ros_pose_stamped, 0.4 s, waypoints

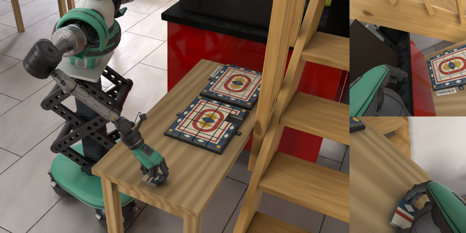R 396 -558 20, 0 -1 -100, 95 -31 0, 55, tips 15 11 125, 24 82 126, 7 81 126, -10 40 66, -22 39 59. L 478 275 382, 0 0 -100, -100 0 0, 96, tips 15 12 123, 21 -106 124, 4 -106 125, -13 -107 122, -28 -104 102. Camera 625 -1619 1081, -12 79 -60, 99 15 1
right_pose: {position: {x: 0.3957, y: -0.5577, z: 0.0204}, orientation: {x: 0.810, y: 0.587, z: -0.004, w: 0.003}}
right_gripper: {position: 0.0554}
right_thumb: {thumb_x: 0.0146, thumb_y: 0.0114, thumb_z: 0.1245}
right_index: {index_x: 0.0239, index_y: 0.0822, index_z: 0.1257}
right_middle: {middle_x: 0.0067, middle_y: 0.0814, middle_z: 0.1258}
right_ring: {ring_x: -0.0098, ring_y: 0.0399, ring_z: 0.0660}
right_little: {little_x: -0.0216, little_y: 0.0393, little_z: 0.0595}
left_pose: {position: {x: 0.4783, y: 0.2751, z: 0.3823}, orientation: {x: 0.707, y: -0.707, z: 0.000, w: 0.001}}
left_gripper: {position: 0.0960}
left_thumb: {thumb_x: 0.0151, thumb_y: 0.0120, thumb_z: 0.1231}
left_index: {index_x: 0.0211, index_y: -0.1057, index_z: 0.1242}
left_middle: {middle_x: 0.0040, middle_y: -0.1062, middle_z: 0.1253}
left_ring: {ring_x: -0.0125, ring_y: -0.1069, ring_z: 0.1215}
left_little: {little_x: -0.0281, little_y: -0.1044, little_z: 0.1022}

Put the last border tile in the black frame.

right_pose: {position: {x: 0.3959, y: -0.5580, z: 0.0229}, orientation: {x: 0.810, y: 0.587, z: -0.004, w: 0.003}}
right_gripper: {position: 0.0366}
right_thumb: {thumb_x: 0.0167, thumb_y: 0.0345, thumb_z: 0.1216}
right_index: {index_x: 0.0229, index_y: 0.0703, index_z: 0.1248}
right_middle: {middle_x: 0.0057, middle_y: 0.0698, middle_z: 0.1230}
right_ring: {ring_x: -0.0098, ring_y: 0.0409, ring_z: 0.0640}
right_little: {little_x: -0.0206, little_y: 0.0393, little_z: 0.0575}
left_pose: {position: {x: 0.4783, y: 0.2753, z: 0.3822}, orientation: {x: 0.707, y: -0.707, z: 0.000, w: 0.001}}
